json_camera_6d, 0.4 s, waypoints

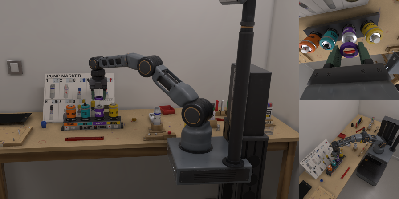R -281 -16 1662, -1 96 28, 99 -2 12, 48. Base. Camera 647, 1 -96 -29
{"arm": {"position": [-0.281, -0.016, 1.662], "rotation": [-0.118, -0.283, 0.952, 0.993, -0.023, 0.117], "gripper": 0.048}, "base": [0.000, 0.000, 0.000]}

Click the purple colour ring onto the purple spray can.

{"arm": {"position": [-0.281, 0.000, 1.669], "rotation": [-0.118, -0.283, 0.952, 0.993, -0.022, 0.116], "gripper": 0.038}, "base": [0.000, 0.000, 0.000]}
